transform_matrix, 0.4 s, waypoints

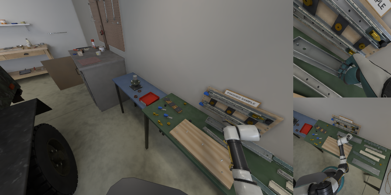R 524 -488 75, 6 -6 -100, 72 -69 9, 0, tips 13 39 124, 21 51 124, 7 53 124, -10 40 58, -21 41 53. Base. Camera 76 12 698, 75 16 -64, 20 -98 0
matrix: 0.692 0.719 0.063 0.524 0.722 -0.689 -0.060 -0.488 0.000 0.087 -0.996 0.075; gripper: 0.000; thumb: 0.013 0.039 0.124; index: 0.021 0.051 0.124; middle: 0.007 0.053 0.124; ring: -0.010 0.040 0.058; little: -0.021 0.041 0.053
base: 0.000 0.000 0.000

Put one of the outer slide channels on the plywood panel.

matrix: 0.396 0.914 0.086 0.495 0.918 -0.394 -0.035 -0.487 0.002 0.093 -0.996 0.090; gripper: 0.001; thumb: 0.023 0.082 0.098; index: 0.019 0.034 0.115; middle: 0.004 0.035 0.112; ring: -0.010 0.041 0.057; little: -0.022 0.042 0.051
